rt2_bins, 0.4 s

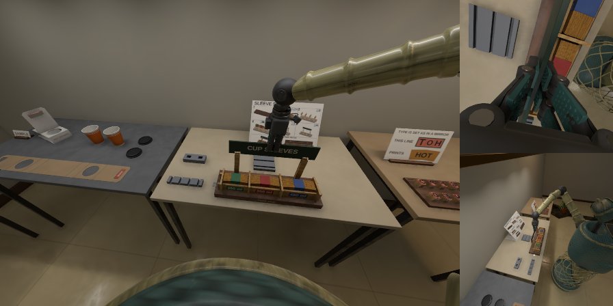R 660 -129 1032, 0 0 -100, -100 3 0, 6. Base. Camera 134 7 1444, 75 7 -66, 9 -100 0

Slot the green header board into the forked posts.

0 128 128 120 128 127 128 255 128 128 128
